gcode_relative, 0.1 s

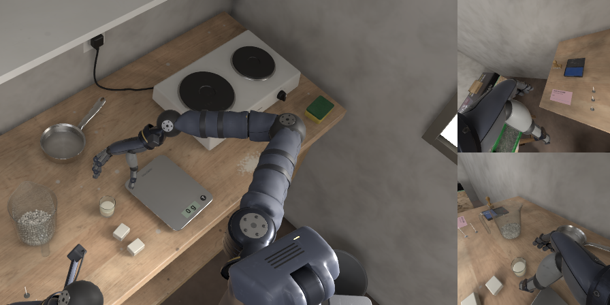R 380 -498 110, 15 55 -82, 97 -26 0, 84, tips 15 -3 124, 21 96 126, 4 96 125, -12 97 122, -28 97 106. L 509 -10 318, 0 0 -100, -100 0 0, 96, tips 15 12 123, 21 -106 124, 4 -106 125, -13 -107 122, -28 -104 102. Camera 355 361 1468, -17 -58 -80, -98 2 20

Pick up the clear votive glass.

T1 G91 G1 X0.6 Y4.1 Z-6.4 A0.0 B0.0 C0.0 S77.5
T1 M100 (thumb) -0.3 5.6 0.1
T1 M100 (index) 0.1 -4.1 0.0
T1 M100 (middle) 0.0 -4.8 0.0
T1 M100 (ring) 0.1 -5.4 -0.1
T1 M100 (little) 1.0 -2.7 1.4
